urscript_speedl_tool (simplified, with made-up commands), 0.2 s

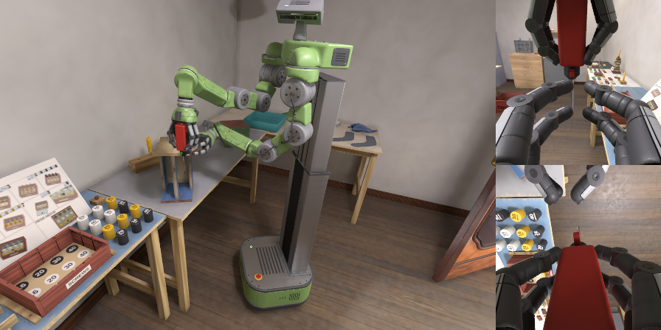R -235 411 918, -8 98 -20, 94 0 -35, 35, tips 17 -26 145, 18 25 145, -18 26 146, -18 -23 145. L -218 459 997, -34 0 -94, -94 -1 34, 11, tips 18 14 147, 18 -14 146, -18 -14 147, -18 14 146. Base. Camera 1620, 2 47 88, 100 -5 0

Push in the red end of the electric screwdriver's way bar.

right: speedl(in_tool([0.001, -0.003, 0.000, 0.00, 0.00, 0.00]), a=5)
right: rq_move(215)
right: set_thumb([0.000, 0.000, 0.000])
right: set_index([0.000, 0.000, 0.000])
right: set_middle([0.000, 0.000, 0.000])
right: set_ring([0.000, 0.000, 0.000])
left: speedl(in_tool([0.000, 0.007, 0.060, 0.00, 0.00, 0.00]), a=5)
left: rq_move(231)
left: set_thumb([0.000, 0.000, 0.000])
left: set_index([0.000, 0.000, 0.000])
left: set_middle([0.000, 0.000, 0.000])
left: set_ring([0.000, 0.000, 0.000])
set_base([0.000, 0.000, 0.00])
